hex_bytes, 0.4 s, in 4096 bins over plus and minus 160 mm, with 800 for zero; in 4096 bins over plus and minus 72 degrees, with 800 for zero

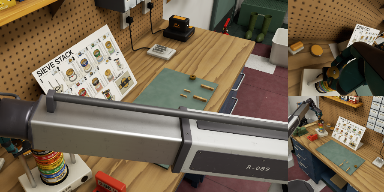R -331 555 474, 0 100 -2, -16 2 99, 23, tips 14 28 122, 23 66 122, 7 66 122, -8 29 66, -17 31 57. Base. Camera 794, 0 64 77, 100 0 0

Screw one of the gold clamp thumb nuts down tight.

8038087F47F9809A58C3C7EF76C82780B83D809802845814802800822800800800800800800
